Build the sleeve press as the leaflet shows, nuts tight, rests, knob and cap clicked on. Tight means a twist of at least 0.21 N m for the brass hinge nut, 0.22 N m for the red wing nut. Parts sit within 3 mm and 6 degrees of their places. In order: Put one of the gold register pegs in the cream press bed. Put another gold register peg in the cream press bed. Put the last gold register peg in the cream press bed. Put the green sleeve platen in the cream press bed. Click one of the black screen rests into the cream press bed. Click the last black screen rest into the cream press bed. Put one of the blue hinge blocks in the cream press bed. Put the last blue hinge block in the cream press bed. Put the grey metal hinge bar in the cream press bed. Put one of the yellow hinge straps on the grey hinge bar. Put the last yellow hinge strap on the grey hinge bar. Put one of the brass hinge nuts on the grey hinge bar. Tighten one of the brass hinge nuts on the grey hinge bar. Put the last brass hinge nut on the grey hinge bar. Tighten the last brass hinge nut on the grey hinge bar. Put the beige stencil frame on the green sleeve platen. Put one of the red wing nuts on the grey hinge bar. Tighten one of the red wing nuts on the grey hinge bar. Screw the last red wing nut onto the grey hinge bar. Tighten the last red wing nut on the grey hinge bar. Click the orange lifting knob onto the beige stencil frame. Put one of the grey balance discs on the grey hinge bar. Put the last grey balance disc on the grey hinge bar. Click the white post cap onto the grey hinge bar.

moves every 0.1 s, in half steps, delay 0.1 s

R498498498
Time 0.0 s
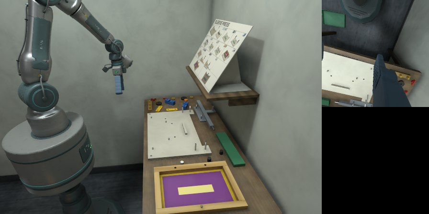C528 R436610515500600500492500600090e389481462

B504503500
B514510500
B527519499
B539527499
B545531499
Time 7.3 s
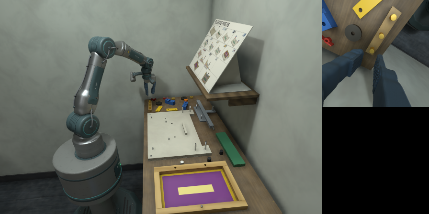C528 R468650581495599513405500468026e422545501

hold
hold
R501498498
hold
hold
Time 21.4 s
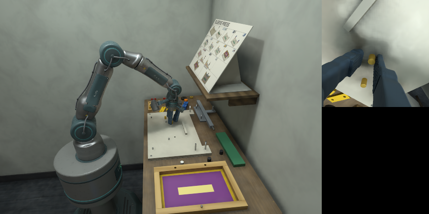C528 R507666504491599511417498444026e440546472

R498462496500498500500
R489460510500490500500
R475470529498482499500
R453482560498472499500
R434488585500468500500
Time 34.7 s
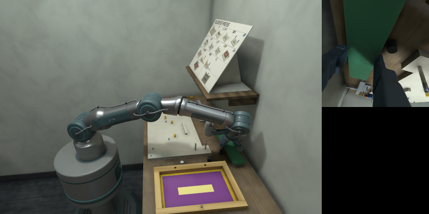C528 R572662444495585552401501489054e482593433

R432440481506496499500
R423450496
R417460505
R411468514
R409472521498502501500
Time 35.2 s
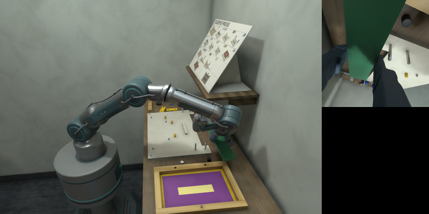C528 R556650441495583555401502487054e471574432

R405478530496502501500
R402482538496502501500
R401488547496502501500
R402494554496502501500
R403502564496502501500
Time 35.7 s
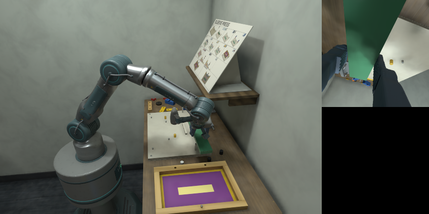C528 R532646449496585553401502489054e451553439

R406506570496502501500
R408512578496502501500
R412516584
R421522592
R429524596500500500500
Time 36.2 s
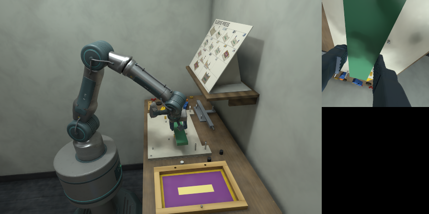C528 R508649467497586550400501491054e432540449

R444524592
R458522580500500500500
R475522551
R489520525
R497512506
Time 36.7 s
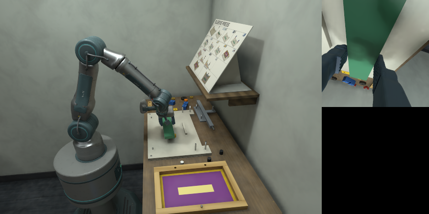C528 R495657489497587549400501492054e426538457

hold
hold
hold
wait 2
R502498498
hold
